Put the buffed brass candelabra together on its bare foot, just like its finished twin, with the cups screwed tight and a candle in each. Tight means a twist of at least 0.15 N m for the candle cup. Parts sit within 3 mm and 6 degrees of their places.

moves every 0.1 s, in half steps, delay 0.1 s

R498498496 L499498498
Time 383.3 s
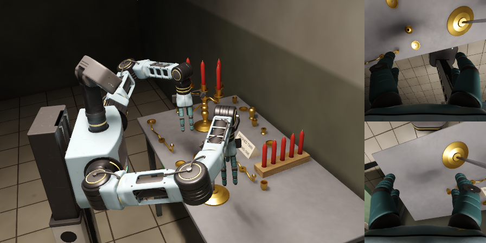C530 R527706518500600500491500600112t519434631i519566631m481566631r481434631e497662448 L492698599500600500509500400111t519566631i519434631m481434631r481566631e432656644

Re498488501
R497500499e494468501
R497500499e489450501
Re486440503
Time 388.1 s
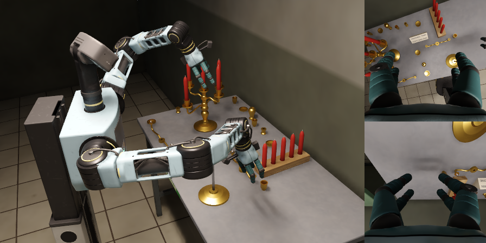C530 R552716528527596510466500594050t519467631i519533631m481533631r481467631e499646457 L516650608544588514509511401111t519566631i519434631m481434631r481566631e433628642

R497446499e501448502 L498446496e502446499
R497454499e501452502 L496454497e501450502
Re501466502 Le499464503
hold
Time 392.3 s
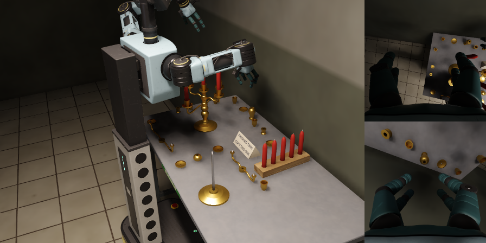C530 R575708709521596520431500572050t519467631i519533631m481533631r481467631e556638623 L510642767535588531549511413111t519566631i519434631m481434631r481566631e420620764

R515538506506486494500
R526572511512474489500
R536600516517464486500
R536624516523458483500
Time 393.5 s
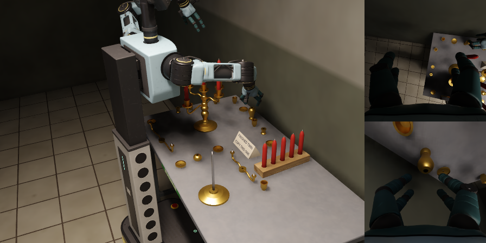C530 R582739713521587545409500542050t519467631i519533631m481533631r481467631e555657621 L510642767535588531549511413111t519566631i519434631m481434631r481566631e420620764

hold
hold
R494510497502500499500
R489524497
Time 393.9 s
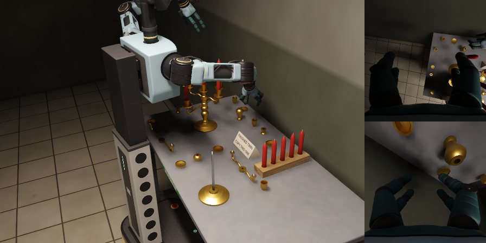C530 R582739713521587545409500542050t519467631i519533631m481533631r481467631e555657621 L510642767535589531549511413111t519566631i519434631m481434631r481566631e420620764

R485542497
R485552497
R487558498
R492558498
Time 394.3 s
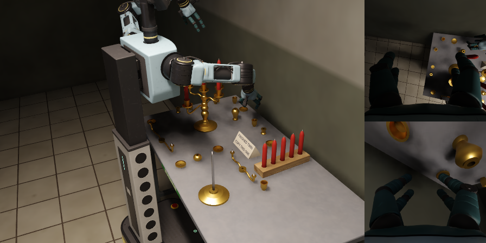C530 R580745714521587546409500542050t519467631i519533631m481533631r481467631e554662622 L510642767535589531549511413111t519566631i519434631m481434631r481566631e420620764

R496550497
R498538496501500497500
R498524496
hold
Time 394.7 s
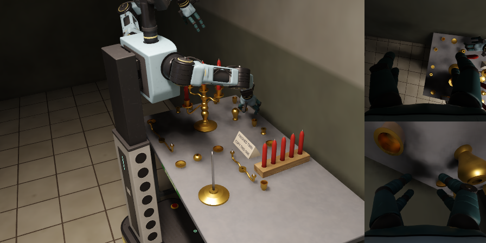C530 R580753714521586546409500542050t519467631i519533631m481533631r481467631e551666624 L510642767535589531549511413111t519566631i519434631m481434631r481566631e420619764

hold
hold
hold
R498482496
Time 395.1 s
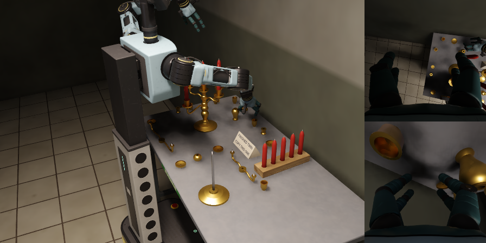C530 R580754714522586546409501542050t519467631i519533631m481533631r481467631e551667625 L510642767535589531549511413111t519566631i519434631m481434631r481566631e420619764

R498460496500498500500
R495428496500492500500e525452479
R491404496500484500500
R476406490500470500500
